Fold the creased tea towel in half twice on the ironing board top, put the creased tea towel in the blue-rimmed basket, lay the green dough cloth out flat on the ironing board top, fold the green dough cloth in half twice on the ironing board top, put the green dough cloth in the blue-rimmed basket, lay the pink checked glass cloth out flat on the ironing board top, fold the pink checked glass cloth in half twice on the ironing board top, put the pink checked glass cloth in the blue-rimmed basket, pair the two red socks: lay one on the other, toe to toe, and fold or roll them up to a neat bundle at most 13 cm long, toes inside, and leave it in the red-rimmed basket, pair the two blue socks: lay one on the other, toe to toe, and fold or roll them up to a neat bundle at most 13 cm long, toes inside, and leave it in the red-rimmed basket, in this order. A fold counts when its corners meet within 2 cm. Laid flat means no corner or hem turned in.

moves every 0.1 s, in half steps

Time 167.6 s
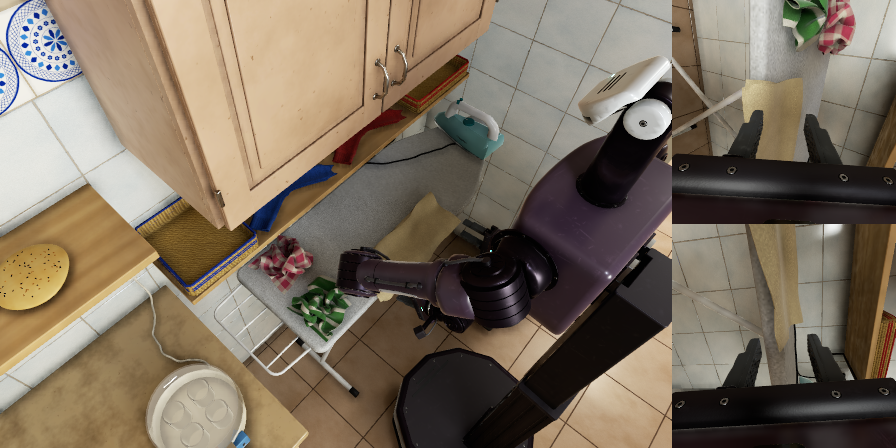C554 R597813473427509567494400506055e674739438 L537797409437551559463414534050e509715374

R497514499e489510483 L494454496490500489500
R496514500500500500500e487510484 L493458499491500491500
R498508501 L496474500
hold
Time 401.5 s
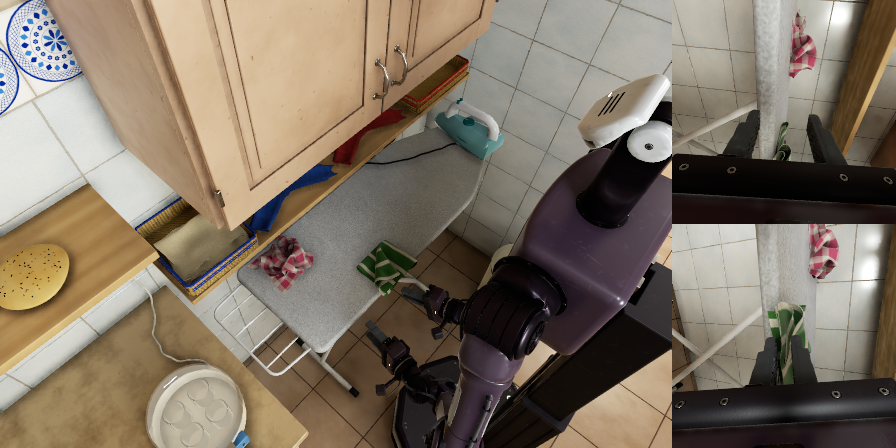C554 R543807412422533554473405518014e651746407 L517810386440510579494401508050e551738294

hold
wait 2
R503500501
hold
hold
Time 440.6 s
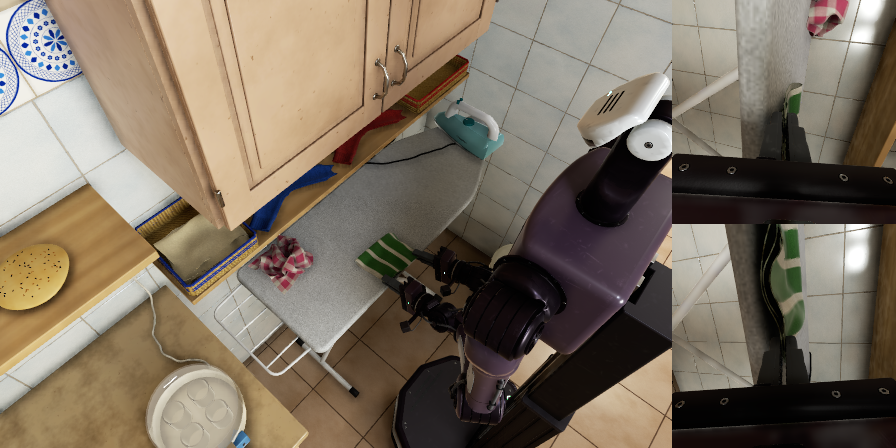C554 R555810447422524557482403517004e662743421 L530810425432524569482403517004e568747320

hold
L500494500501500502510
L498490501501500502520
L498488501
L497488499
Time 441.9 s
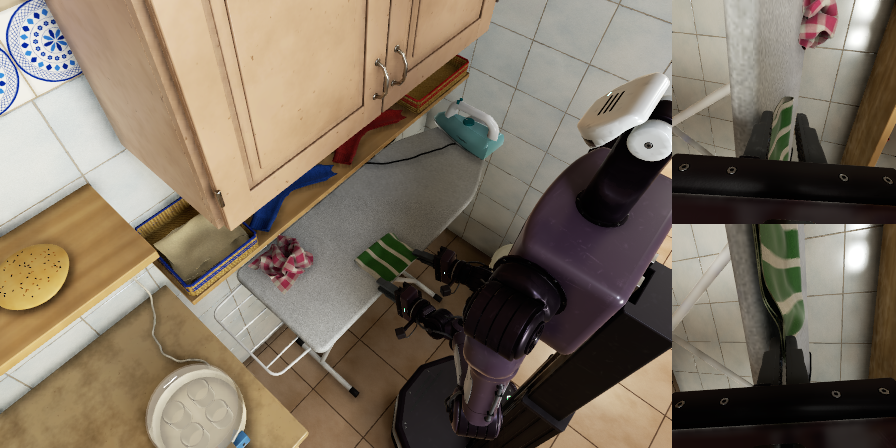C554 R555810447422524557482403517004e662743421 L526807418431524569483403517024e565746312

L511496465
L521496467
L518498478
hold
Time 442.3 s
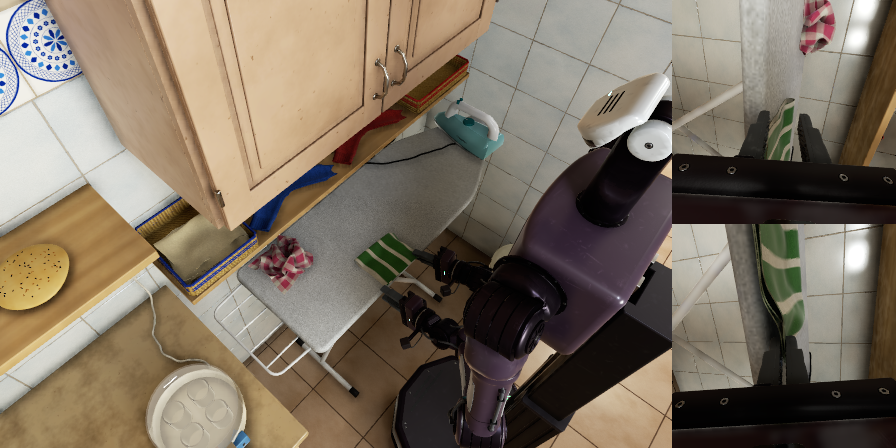C554 R555810447422524557482403517004e662743421 L529807412431524569483403517030e566744306

hold
hold
hold
L501498497
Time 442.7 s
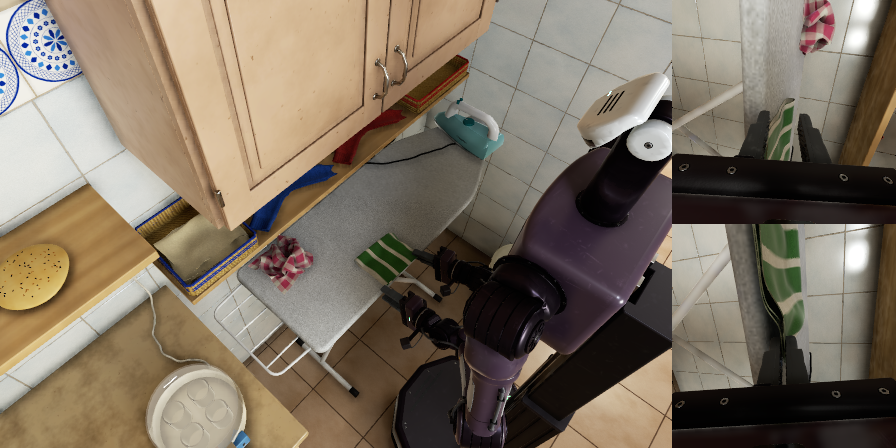C554 R554810447422524557482403517004e662743421 L529807412431524569483403516030e566744307

hold
hold
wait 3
R500494500500500500510
R500488500500500500524
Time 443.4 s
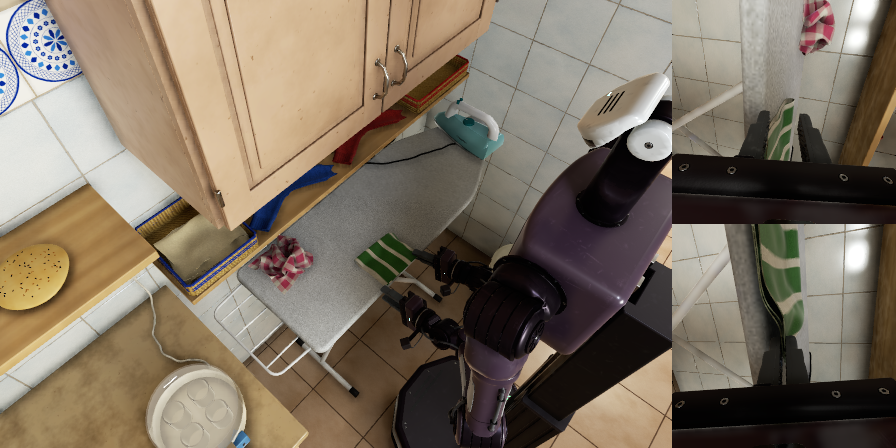C554 R554810447422524557482403517004e662743422 L529807412431524569483403517030e566744306

R500486500
R497484499501500502536
R498484501
R498486501
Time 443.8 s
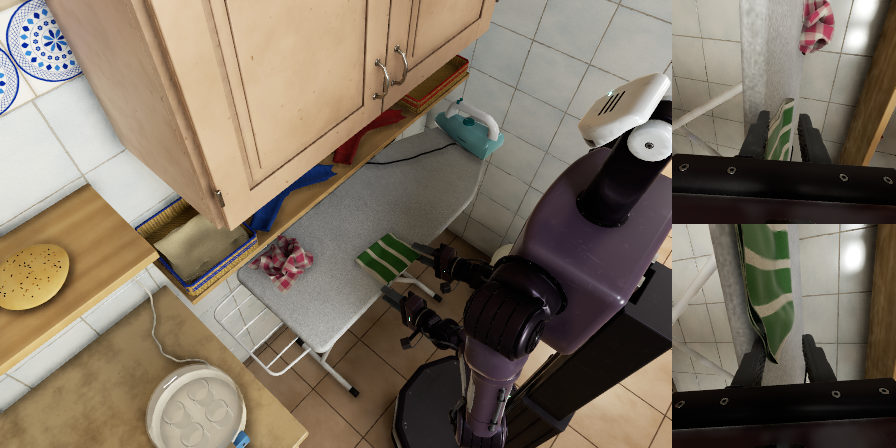C554 R554806448422524557483403517040e664742423 L529807412431524569483403516030e566744306

hold
R500496500
R509498504
R517498507
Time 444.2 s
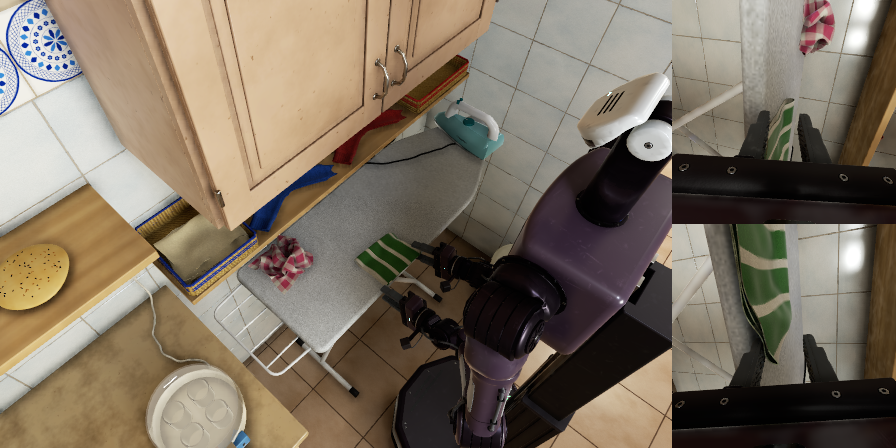C554 R554806448422524557483403517040e664742423 L529807412431524569483403517030e566744306

R522500509
R525500510
R529500508
R530498507
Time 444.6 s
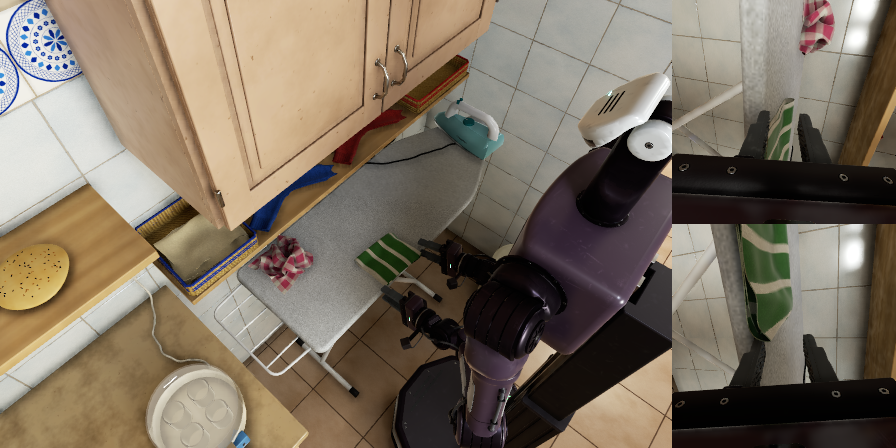C554 R560806451422524557483403517040e668740425 L529807412431524569483403516030e566744306

R531498504
R530500501
R520500499
hold
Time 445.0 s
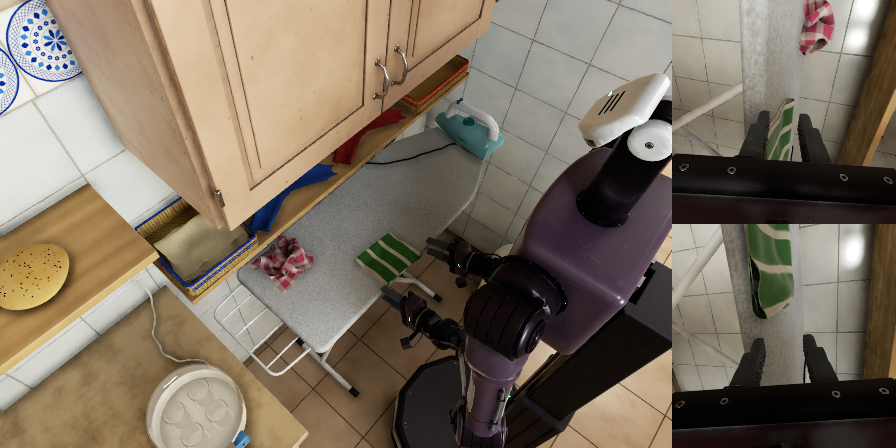C554 R565806452422524557483403517040e672738426 L529807412431524569483403517030e566744306

hold
hold
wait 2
R500498496
hold
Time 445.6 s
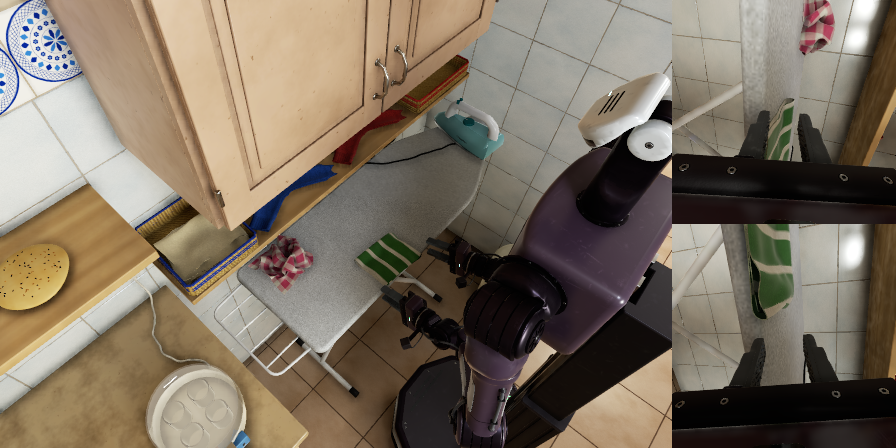C554 R565806451422524557483403517040e672738426 L529807412431524569483403517030e566744306

hold
hold
R501508497504500503500
R500516496508500507500
R496516493512500510500
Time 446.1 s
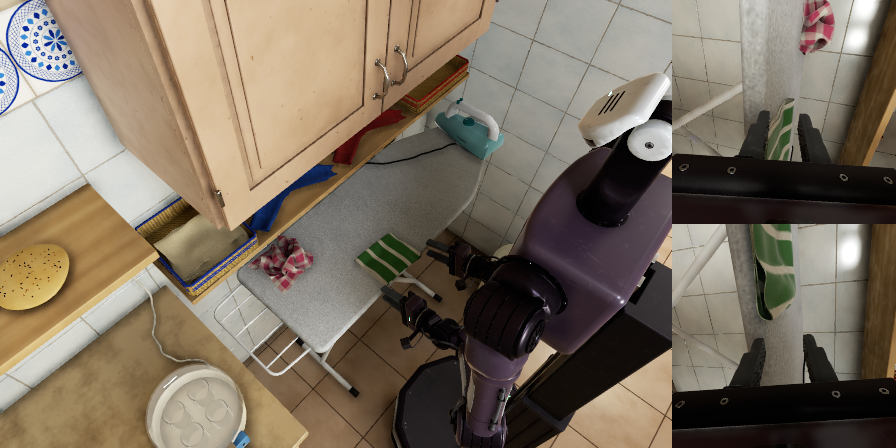C554 R565808451421520558485402514040e669740424 L529807412431524569483403517030e566744306

R493514490513500512500
R490512489509500509500
R486508489506500504500
R480506488
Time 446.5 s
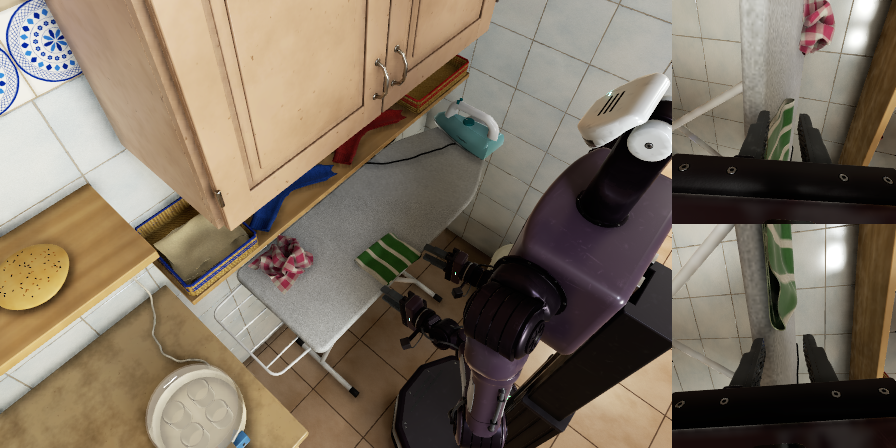C554 R563811449420511559491401507040e662743418 L529807412431524569483403517030e566744306

R478504487501502502500
R477500485
R478494484500500500496
R486488487
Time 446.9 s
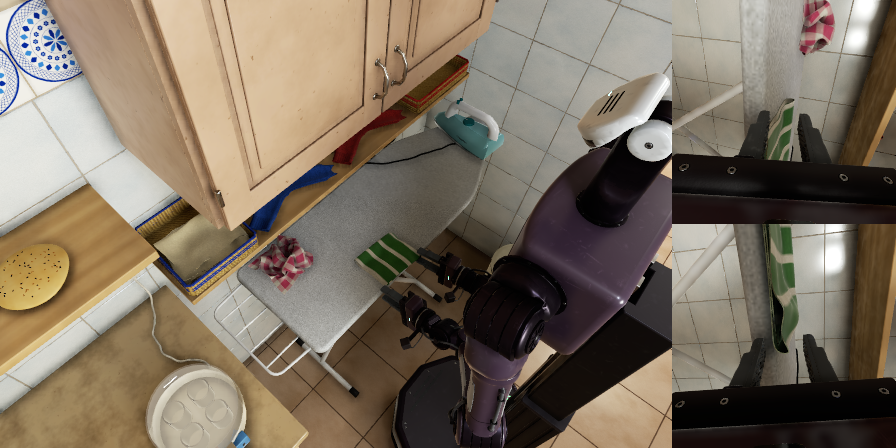C554 R557811446420510559492401506040e658745415 L529807412431524569483403517030e566744306

R496486493
R501490497
R502496499
hold
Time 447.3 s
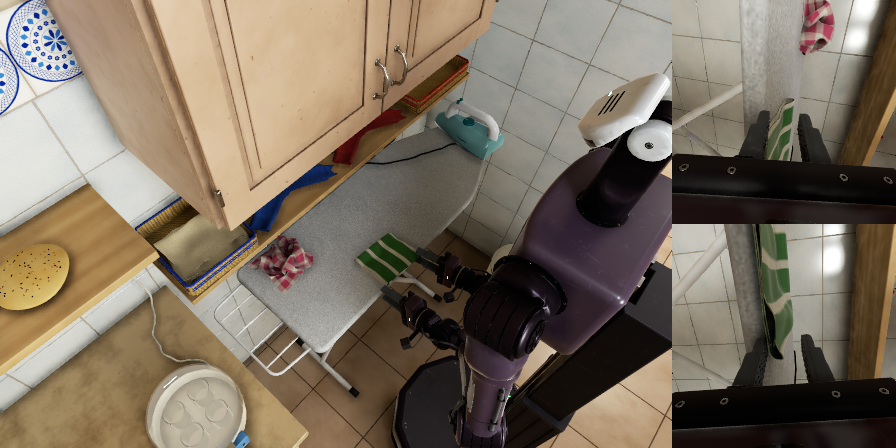C554 R557809445420510559492401506036e659745416 L529807412431524569483403517030e566744306

hold
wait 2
R502502499500500500490
R502506499500500500480
R501508497
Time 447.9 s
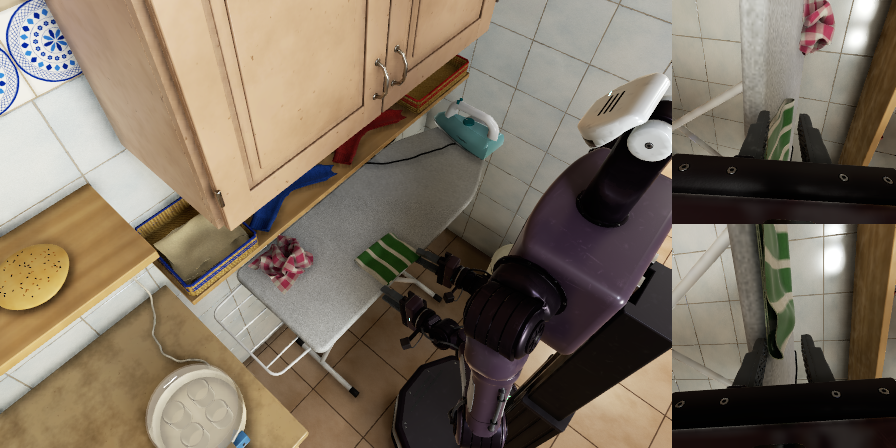C554 R557810445420510559492401506036e658745416 L529807412431524569483403517030e566744306

R503508496500500500473
R504508498
R502508499500500500485
R502508499
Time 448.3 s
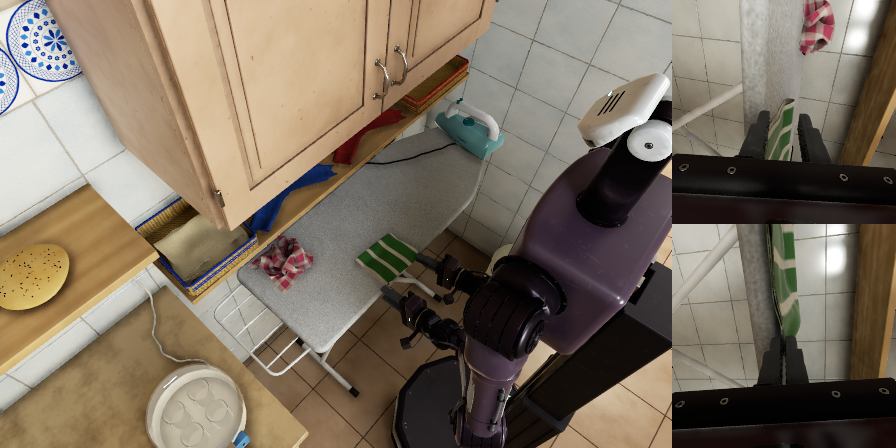C554 R557812445420511559492401507003e657745415 L529807412431524569483403517030e566744306

R502506499
R502504499
hold
hold
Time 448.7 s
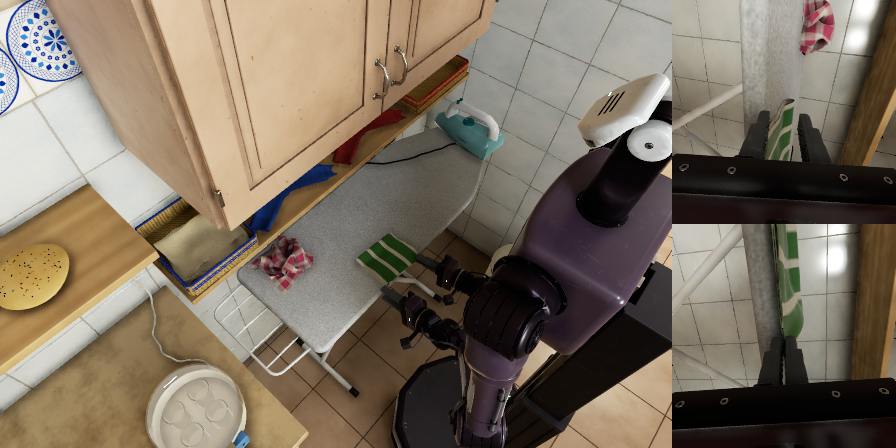C554 R557813445420510559492401506003e656746414 L529807412431524569483403516030e566744306

hold
hold
R508498498 L504504500503502501500
R515498499 L509510500504506503505
R520498499 L511512499506508504500
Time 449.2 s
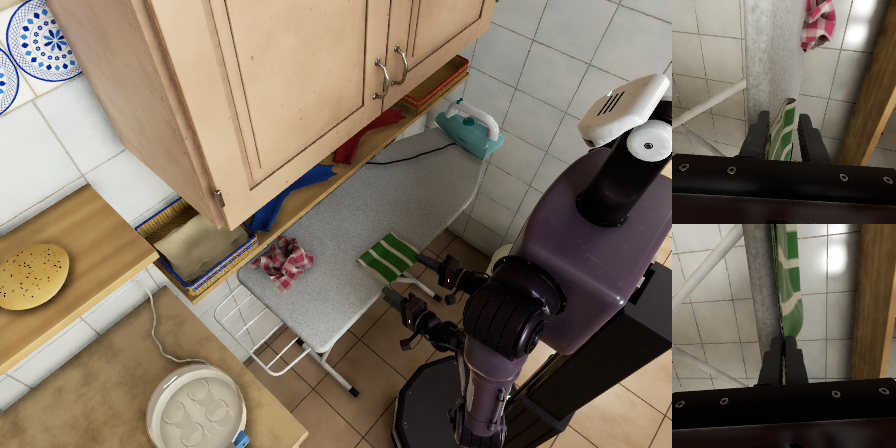C554 R559813445420511559492401507003e657745414 L530808412433522571484402515030e566744307

R521498498 L510512502507508505500
R521498498 L509512504507506505500
R520498499 L507512505507506505510
R520500499 L506510508505508504500
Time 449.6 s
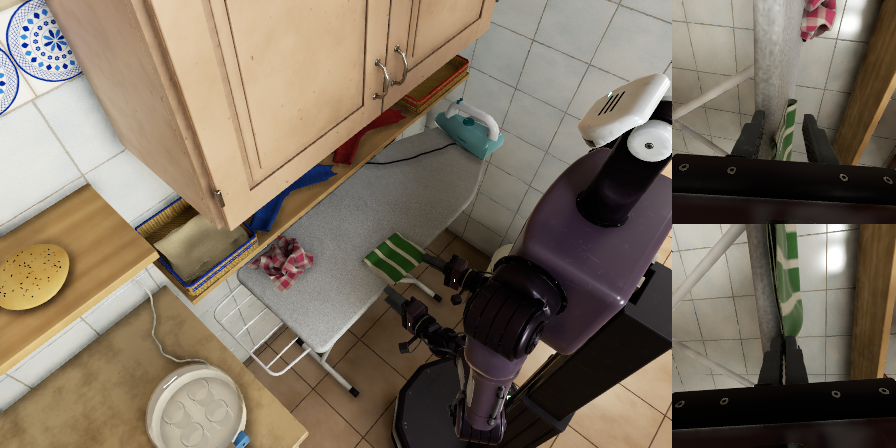C554 R563813445420511559492401507003e660744415 L531811413436515576489401510040e566745310

R520500499 L506510508505508504500
R519498497 L505512509505508504500
R516498496 L503510510505506504500
R510500497 L503504505
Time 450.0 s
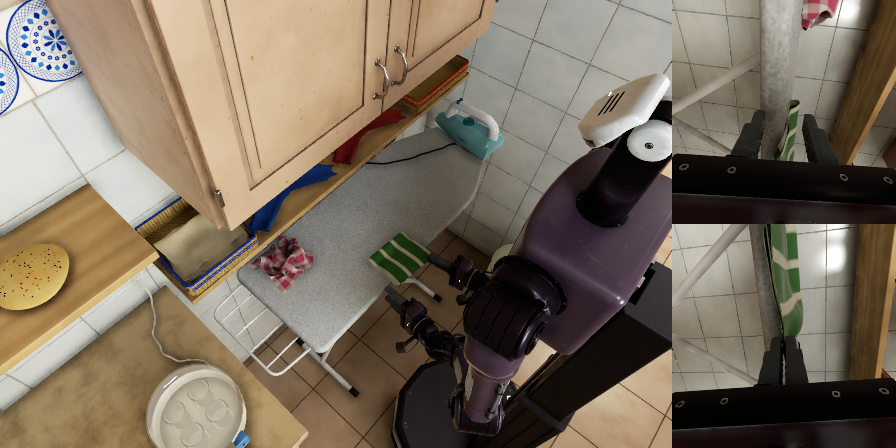C554 R567813445420511559492401507003e663743415 L532814416440510579493401508040e566746315

hold
hold
hold
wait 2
L505500506
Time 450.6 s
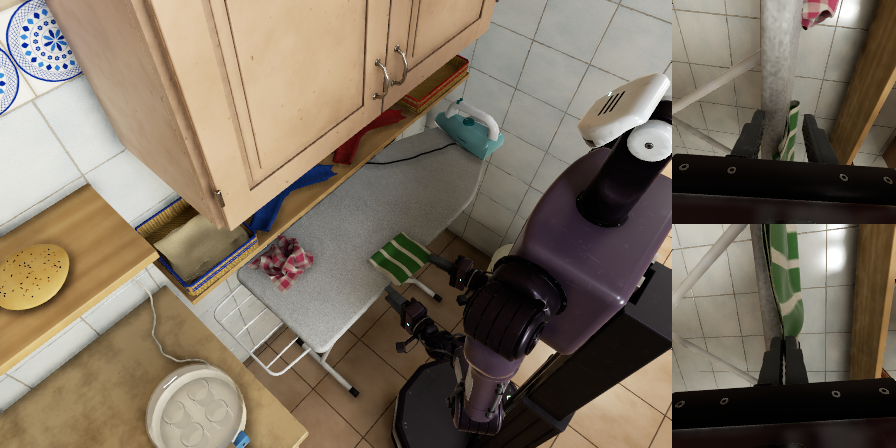C554 R567813445420511559492401507003e663743415 L532814416440511579493401508040e566746315

L509500513
L511498517
L514498518
L514498520
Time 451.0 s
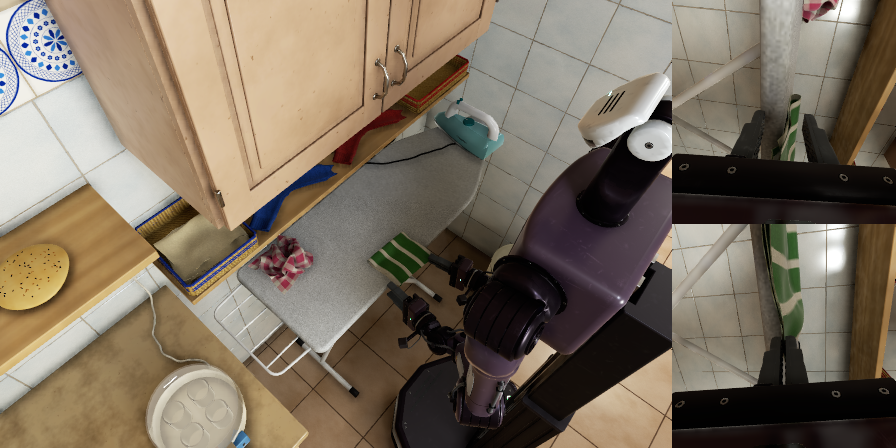C554 R567813445420511559492401507003e663743415 L534814419440511579493401508040e568747318

L516498519
L518498518
L518496518502500499497
L514490515
